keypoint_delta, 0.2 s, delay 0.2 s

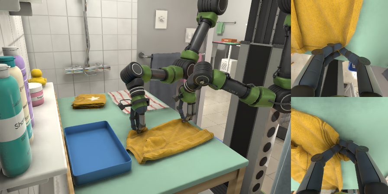R -19 419 756, -1 100 0, -46 0 89, 0, tips 0 -5 146, 12 6 147, -12 6 147. L 189 403 834, 0 100 0, -54 0 84, 0, tips 0 8 145, 12 -3 146, -12 -3 146. Base. Camera 1238, 1 34 94, 100 -3 0

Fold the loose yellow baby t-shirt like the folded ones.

R500479499503499499503499499t500532478i500473485m500473485 L501499501499499498499499498t500470481i500521487m500523487 B500500500
